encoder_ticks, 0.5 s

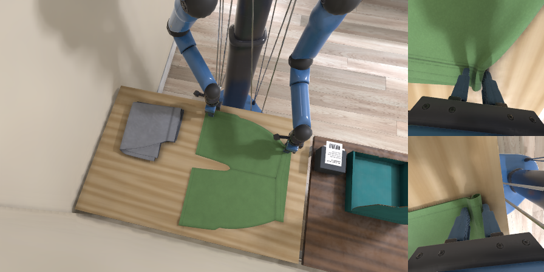R joints -31 -39 110 0 -70 -41, 153 -171 14, 0 1 -100, -95 31 0, 27. L joints -1 -10 92 0 -81 71, 362 210 15, 1 0 -100, -94 34 -1, 28. Torso joints 800. Base. Camera 731 -197 1280, -33 -1 -94, 1 100 -2
1699,1600,3294,2051,1252,1579,27,2034,1932,3094,2049,1121,2858,28,800,0,0,2048

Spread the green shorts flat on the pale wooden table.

1728,1612,3287,2046,1244,1550,10,2027,1948,3073,2047,1124,2866,10,800,0,0,2048
